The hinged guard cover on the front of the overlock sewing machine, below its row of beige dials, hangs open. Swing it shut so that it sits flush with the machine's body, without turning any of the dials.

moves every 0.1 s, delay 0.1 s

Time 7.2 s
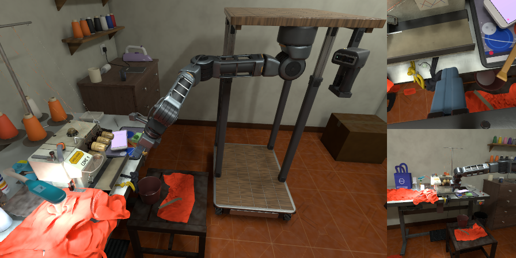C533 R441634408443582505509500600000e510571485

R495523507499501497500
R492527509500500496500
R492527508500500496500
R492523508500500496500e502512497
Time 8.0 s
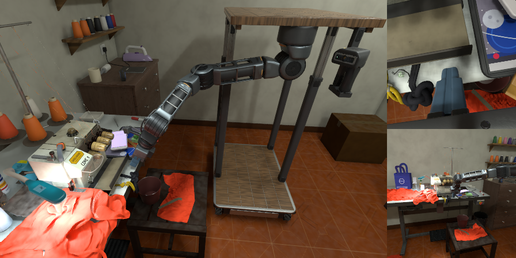C533 R435652412451587505510500599000e511581483

R494498501500500502500
R494497501500500505500
R495495501501500509500
R495492501501500513500
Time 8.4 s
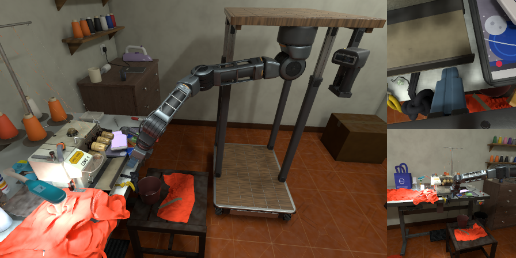C533 R433652412448585505510501599000e511581482

R494489501501500515500
R492486502501500516500
R490484502501500517500
R487483502501500517500
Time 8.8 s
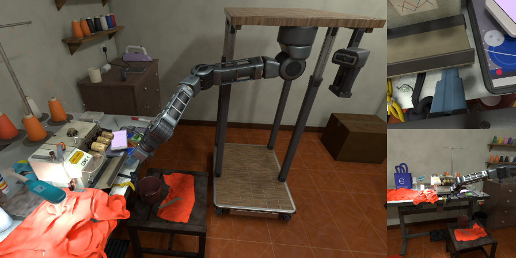C533 R430649412432573507510500600000e511581484

R485484502501500515500
R483485502501500513500
R482487502501500511500
R482490502501500508500
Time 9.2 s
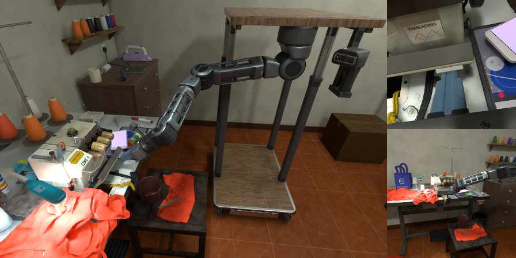C533 R424643413418556508510500599000e511581483

R484492502
R486494502
R489495502
R492496501
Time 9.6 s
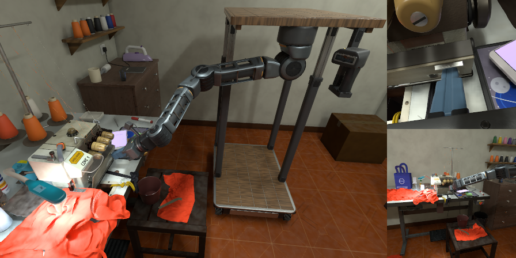C533 R416641414414550509510500599000e511581481

R494497501e501498497
R495498501e501498497
R497498501e501498498
R500498501500500501500
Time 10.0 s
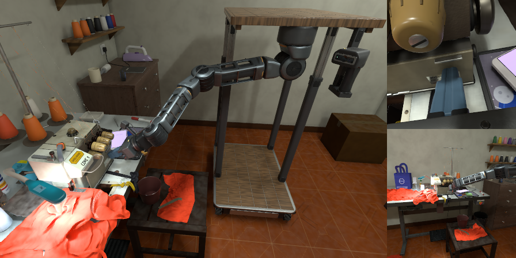C533 R413640414414550509510500599000e511581479

hold
hold
hold
hold
R508497501500500498540
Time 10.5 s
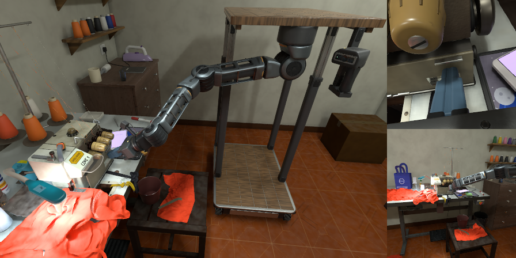C533 R413640414414550509510500599000e511581479

R517497500499500495540
R532493499499500491540
R544489497499500487540
R550483497499500485540
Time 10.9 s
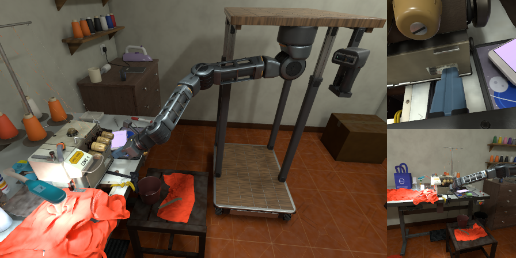C533 R420640414417556508510500600000e511578482

R548480497499500484540e498479515
R540479498499500486540e499479512
R531480499499500489540e499482507
R521485500499500493540
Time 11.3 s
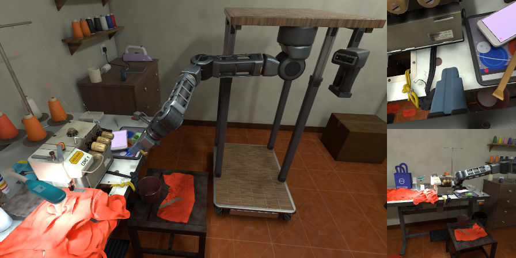C533 R439633412430572507509500600000e510570489

R512489500500500496540
R506494501500500497540
R502496500500500499540
R501498501500500500540
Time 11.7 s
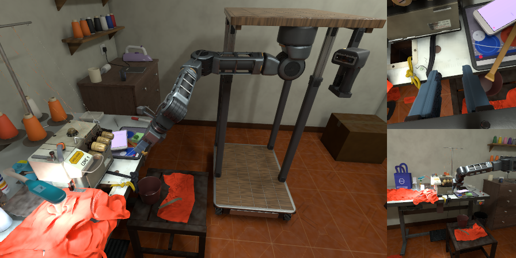C533 R445629412436577506509500600036e510567491

R501498501500500500540
R501498501500500500540
hold
hold
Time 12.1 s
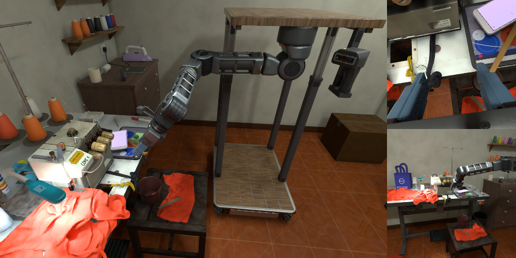C533 R445629412436577506509500600072e510567491

hold
hold
hold
hold
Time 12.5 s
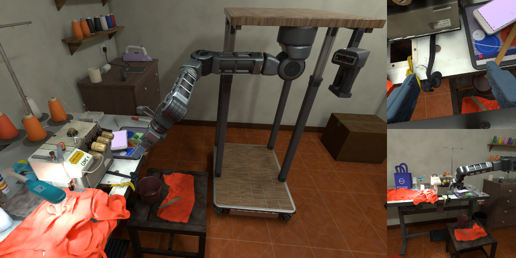C533 R445629412436577506509500600094e510567491

hold
hold
hold
hold
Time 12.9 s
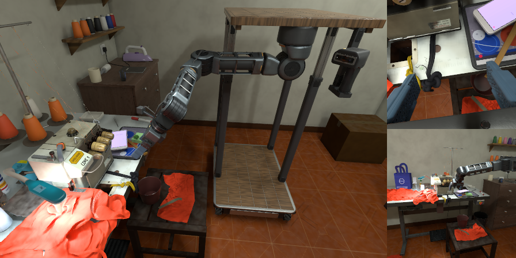C533 R445629412436577506509500600094e510567491

hold
hold
hold
hold
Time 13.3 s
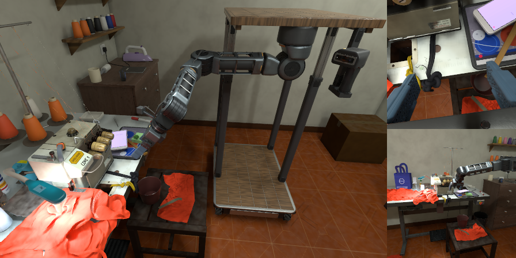C533 R445629412436577506509500600094e510567491

done
